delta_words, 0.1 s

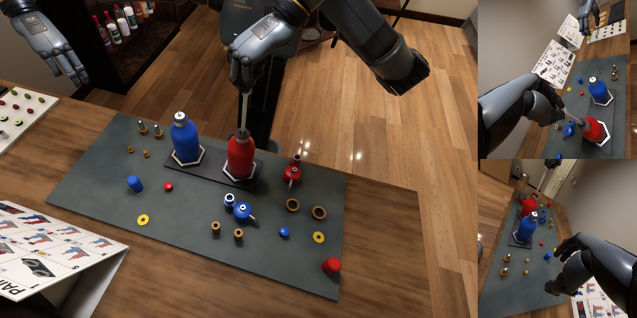R -400 397 514, 0 100 0, 68 0 -73, 54, tips 17 11 124, 27 82 125, 6 82 125, -13 41 66. L 29 325 409, -2 100 1, 87 2 49, 1, tips 17 -37 124, 24 -54 125, 6 -54 125, -13 -42 59. Base. Camera 704, 3 83 55, 100 -4 0

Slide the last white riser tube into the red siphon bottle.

R right 1 open 1t500500500i500501500r500500500 L down 41 near 1 tipaway 0 close 1t500495499i500502499m500504498r500500500 B500500500
